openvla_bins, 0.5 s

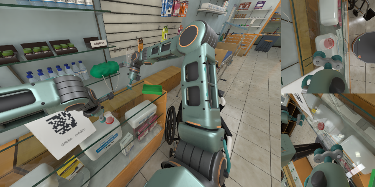R -75 -35 603, -31 93 16, -26 -25 93, 40. L -202 114 489, -1 50 87, 36 81 -46, 40. Camera 1499, 0 -79 -61

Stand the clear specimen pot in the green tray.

128 128 128 128 128 128 255 140 136 154 70 130 125 255
